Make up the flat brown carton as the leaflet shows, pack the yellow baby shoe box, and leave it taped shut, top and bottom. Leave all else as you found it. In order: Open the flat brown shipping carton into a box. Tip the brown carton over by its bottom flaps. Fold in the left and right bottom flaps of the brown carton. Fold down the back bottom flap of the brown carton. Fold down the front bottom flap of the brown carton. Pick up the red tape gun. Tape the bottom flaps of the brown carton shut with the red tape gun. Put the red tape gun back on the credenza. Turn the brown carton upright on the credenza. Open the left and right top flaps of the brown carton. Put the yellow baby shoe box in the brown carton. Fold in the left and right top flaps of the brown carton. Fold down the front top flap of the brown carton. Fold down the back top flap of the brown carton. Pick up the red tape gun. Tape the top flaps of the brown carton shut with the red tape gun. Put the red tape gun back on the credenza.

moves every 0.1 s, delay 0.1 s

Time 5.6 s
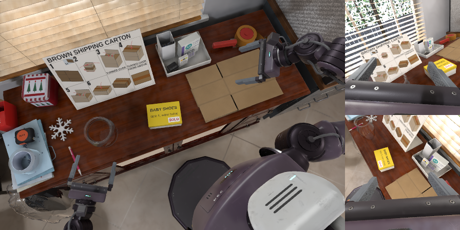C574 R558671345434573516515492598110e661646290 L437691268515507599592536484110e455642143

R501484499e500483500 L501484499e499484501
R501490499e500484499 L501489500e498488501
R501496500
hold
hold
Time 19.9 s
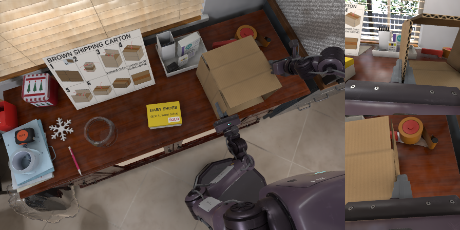C574 R612727379478581555593501536000e696662310 L554745337465500594594501535003e526715230

R529500475511494506540
R530498467513492508540
R524501464514492509540
R518506462514492509540
R514510461514492508540
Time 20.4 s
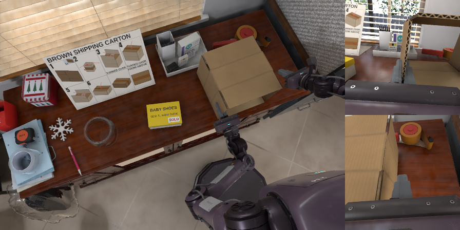C574 R625728364462564566588504547007e719656286 L553745337465500594594501535003e526715230

R514511461514492508540
R513512463514492509527
R505514472514493509500
R495516483514493508500
R484518492514492508500
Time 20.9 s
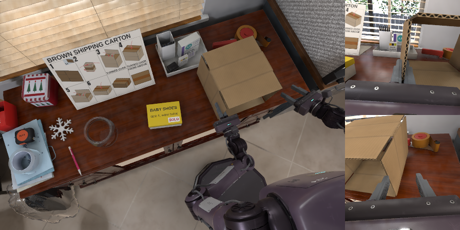C574 R630734347445542572581504559056e723656278 L553745337465500594594501535003e526715230

R478519499514493508500e480538517
R478517503513496508500
R481512506511499507500
R485507510508506505500
R489502516506513503500
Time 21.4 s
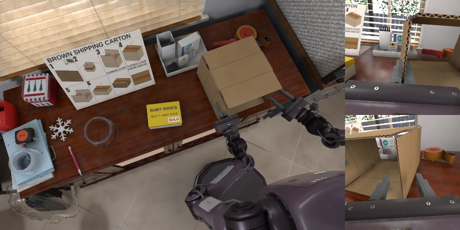C574 R621744347434514573574500567056e712676285 L553745337465500594594501535003e526715230

R492500519505516503500
R493500519505517503500
R493499518504517503500
R493499516504516502500
R496499509502510501500
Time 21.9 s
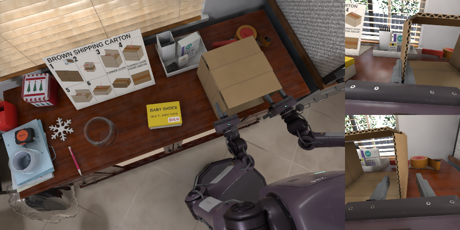C574 R615745359459502591591500541056e695695285 L553745337465500594594501535003e526715230

R498499502
hold
R500500499500500500460
R500500499501500500460
R499499499501500500460
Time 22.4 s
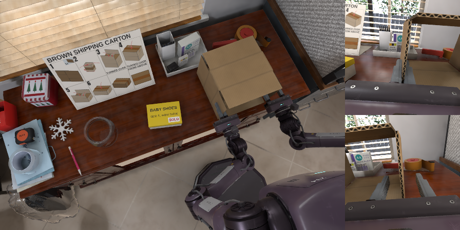C574 R615745360465500594594500535056e694697285 L553745337465500594594501535003e526715230

hold
R499499499500500500460
R500499499500500500462
hold
hold
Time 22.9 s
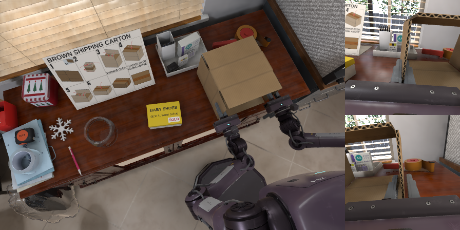C574 R615745360465500594594500535016e693697285 L553745337465500594594501535003e526715230

hold
hold
hold
hold
R499485499495501498500 L499485499495500498500e493499491
R498471498490501496500 L497471498491501496500e484497486
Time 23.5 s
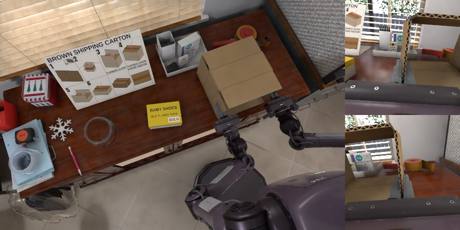C574 R615744360465501594594500535003e696695286 L553744337465501594594501535003e525715228

R498468496489498494500 L495468498490502493500
R499474496489496493500 L495474498491504491500
R499478498490494493500 L495478499493506490500
R499481499492492492500 L495481499495507489500
R499483499492490491500 L495483499496506487500
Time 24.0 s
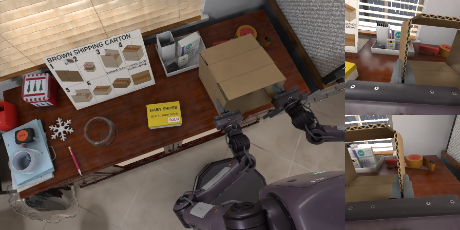C574 R614729359460525588591496542003e710677288 L551730337475524594596493528003e511710223

R498484498492490491500 L495485498497505487500
R498485498493490490500 L496486498498503487500
R498488499493490489500 L497487499499502486500
R499488499493489490500 L497488500500503485500
R498489498493489490500 L497489500501503485500
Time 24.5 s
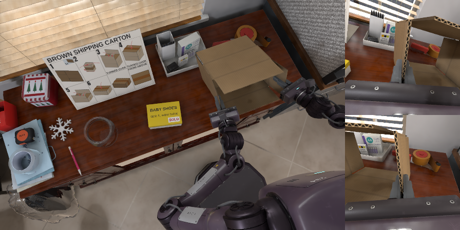C574 R614722360452542577581488557003e717664287 L549724336488535593593472523003e501704220

R497489499493489490500 L497490499501502486500
R497490499492489490500 L497491499501501486500
R498491499491488491500 L498491499501501486500
R498491499490488491500 L498491500501501486500
R497491499490489491500 L498492500501501487500
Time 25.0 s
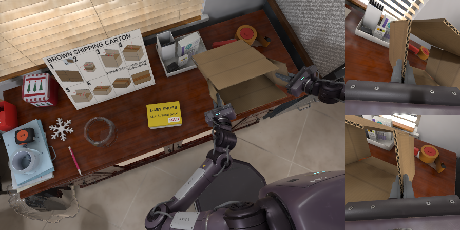C574 R614716361449563558564483575003e717655289 L547718336501538593582446521003e491695216

R496492500490489491500e488494521 L497492500501500487500
R496493500490488492500e485495522 L497492500502499487500
R496493500490488492500 L498493500502498488500
R496494500489489493500 L498494500502498488500
R496493500488489493500 L498494501502499488500
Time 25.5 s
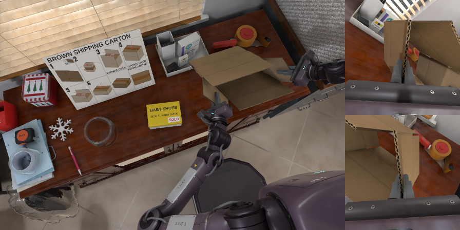C574 R613711362451579537546487588003e710653300 L546715337507537592566429524003e488690214

R495494501487491495500 L498494501502500490500
R495494501486493497500 L497494501501501492500
R495495501484494499500 L497493502500503493500
R496495501483495501500e476491521 L497494502500504494500
R496497501484497502500e479490516 L497494503500506496500
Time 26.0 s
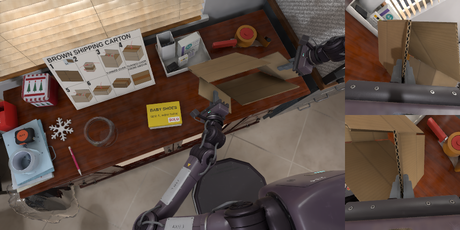C574 R612708364454589509534507594003e699650310 L544713337516538591554419524003e483684213

R496497501485500503500e481489514 L497495503499507497500
R497498500485502505500e485490511 L498496502498509498500
R497499501485504507500 L498496502499511499500
R497500501485505507500e487495509 L498495503499511499500
R497500501485505507500 L497496503498511499500
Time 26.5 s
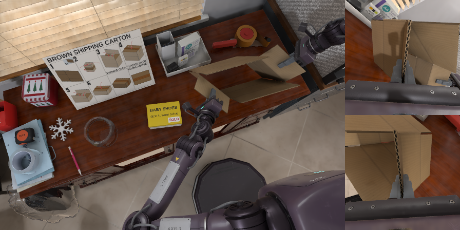C574 R612708365449585489536532588003e694646314 L542712339530541586554418520003e479677215

R497500501486505507500e487496508 L498497504498512498500
R498502500486506507500e489497507 L498498504498512497500
R498501500487506507500 L498498504498511497500
R498503499487506508500e490504504 L498498504498511497500
R498504500487507507500 L498499504497512496500
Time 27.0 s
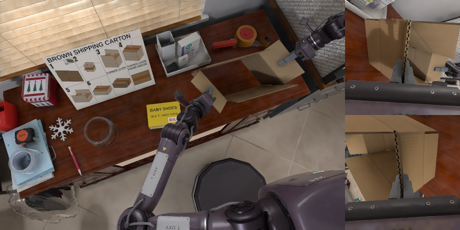C574 R612708367438575475540557571003e690644317 L540711341549546574555418514003e476674219

R498504500487508507500 L499500504497512496500
R498504499488509506500 L499501505496512496500
R498505499488509506500 L499501506495512496500
R498505499488510505500 L499501506495512496500
R498506498489511505500 L499502506494512497500
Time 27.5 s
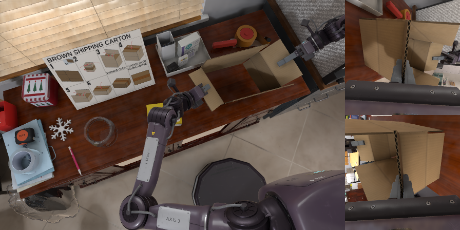C574 R612710367427562470544575549003e689649317 L537712343567549556553416511003e477675230

R498507498490512503500 L500503507494513497500
R499507498490512502500 L501504507493513497500
R498507498490512501500 L501505507492512498500
R498508498491511501500 L500506506493511498500e512485546
R498510498494508501500 L501508505496508498500e510486535
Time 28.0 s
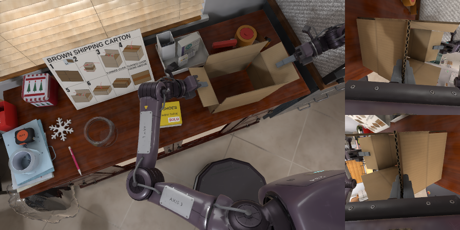C574 R612714367420555476551583522003e694656313 L536715347579553530552415512003e482673250

R498512498497504501521 L501510503498504499527e508492522
R497507497 L501506500
L502502499
hold
hold
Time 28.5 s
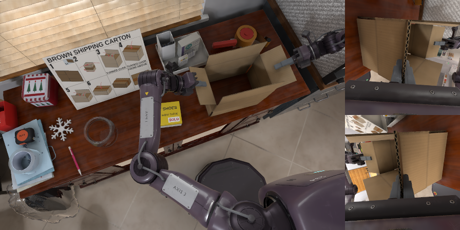C574 R612718367418554479552584513004e695660311 L535718348582554521552416513003e484669259

R500502500500501501500
L501501501500500500500
R501502499
hold
hold
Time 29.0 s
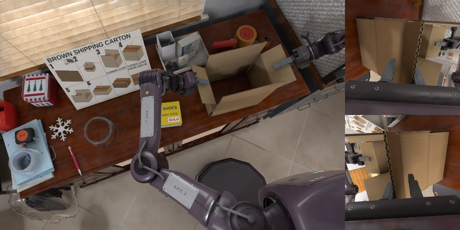C574 R612718367418553479552585513024e695660311 L536718348582553520552415513030e484669259

R501498499501500499500 L500500498500500501540
R508488501502500492500 L500498499499500507540e498489504
R516476503504500486500 L500493499497500514540
R519469503504500484500 L500490498496500517540e499478511
R519470501503501484476e499469505 L501488497497500517537e499477511
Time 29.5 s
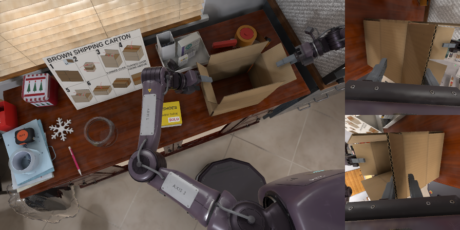C574 R615713368424563481561578515024e697655311 L536717349576563519561422515073e483665260

R515475501499505490500e503474500 L502476499502500514500e498481504
R510482499495510498500e507487495 L503464499506499510500e493480497
R507486497493512503500e511498492 L505456498509499507500e491478492
R506487497493513504500 L506455497510500506500e493482494
R504492498495509503500 L504472498e498489498
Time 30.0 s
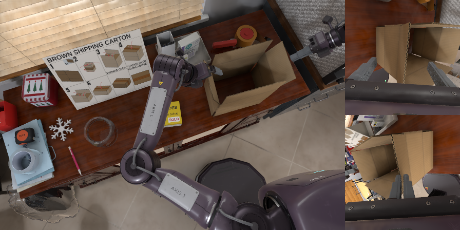C574 R622701369431572487572569503000e702645308 L537702348559577524577438513110e479653258

L501491499502500500500e500497502
hold
L499500500
hold
hold
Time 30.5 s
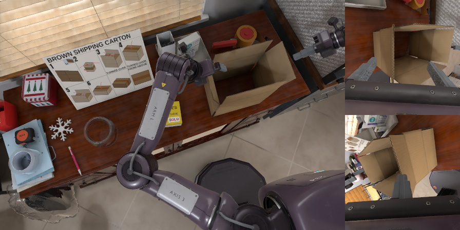C574 R623699369429569489570571494000e704646306 L538695348556577528579439509110e478651257

R500499497 L501499497
R500499496 L501498496
hold
hold
hold
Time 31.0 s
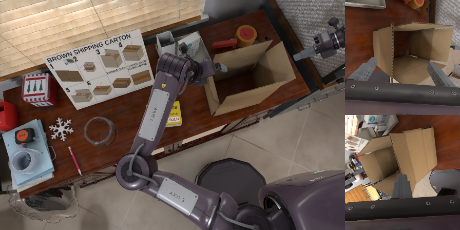C574 R624699368429569490570571494000e705646306 L538695347557577529579439509110e478651257

R506507504499504494500 L508504499502499502500
R510514508497508488500 L516509500503498504500
R502519504495509487500 L519511501504498504500
R491522499495508488500 L520511501504497504500
R484516495494509491500 L520506502503497503500
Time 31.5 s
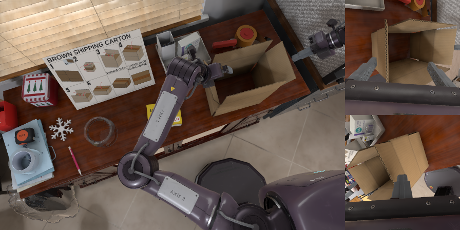C574 R624707371441581493580557481000e701646309 L546699348550579534582444509110e479653258

R480506493492510495500 L520500503502498503500
R479498492490511498500 L521496503
R480495493488512500500 L521493505500500502500
R481495494488512501500 L522494506499499503500
R482497494488511501500 L522498506499499504500
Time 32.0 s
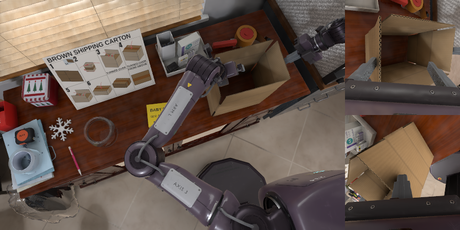C574 R614708368443582489576547456000e696648313 L556698351546581536585447510110e483653264

R483500493488511501500 L521502505499499505500
R484503493488512501500 L520505505499498506500
R486505494488512500500 L520507505498498506500
R486505494488511500500 L520510504498498507500
R487507495488511501500 L519514505498498508500
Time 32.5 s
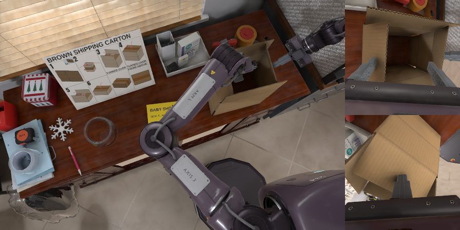C574 R606710365440578484563534430000e692651315 L567701355535587534590458515110e492651276

R488510496489512501500 L518517505498498509500e529489524
R490511496489512501500 L517519505497497510500e529484522
R492512496488512501500 L515521504497497511500e533484522
R494514497488512500500e494508502 L512525503497496512500e537485520
R495516497488511500500e494508501 L509527503496496513500e540486520
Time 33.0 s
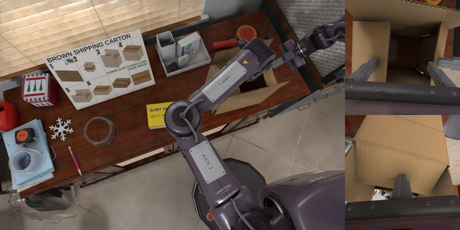C574 R601714364435573481544517412000e689657316 L576711358514594531595479522110e508644289

R496517497487512500500 L507530503496496513500e546491518
R500515498488511500540 L506530502496496512500e546494514
R512498503493507500540 L503519501497497507500
R524479506498502500540
R528470507501500500540e509479500
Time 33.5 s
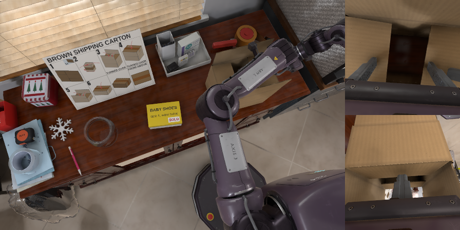C574 R606716365431569479528499404007e691658314 L579723360492597525596501528110e529638297

R526470509501500500540e507472501
R519473515500500501540e496471507
R510476523499500502534e481472514
R500479531499500502500e464472520
R493482535499500502500e450471522
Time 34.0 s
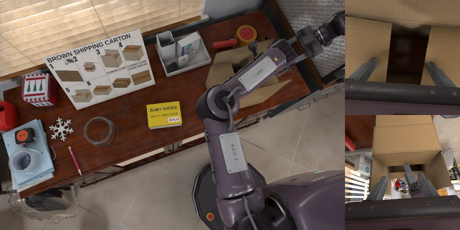C574 R614703375429567479528500404070e691646316 L579722360492597525596500528110e529638297

R491482536499500503500e442474520
R493481534500500503500e441484515
R496486520e460495508
Re484501503
L498502497500500500500
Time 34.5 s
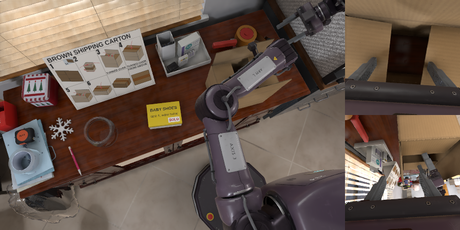C574 R611695391427564478529500404070e665635325 L579722360493597525596500528110e529638297

hold
hold
hold
R498500497
R497500497
R497500497
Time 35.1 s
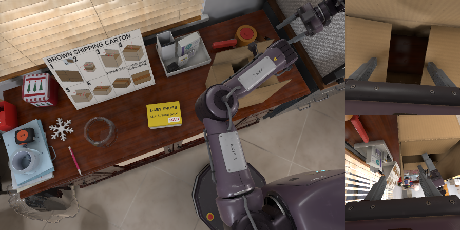C574 R611695391427564478528500404070e665635325 L579722360493596525596500528110e529638297

hold
hold
R487515494
R474529492
R470531491
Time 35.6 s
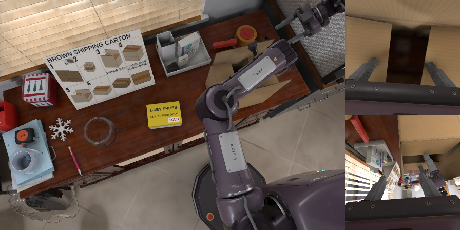C574 R607700390427564478528499404070e663639325 L579722360492596525596500528110e529638296

R473524491
R484513492
R495503495
hold
R500499497500500500460
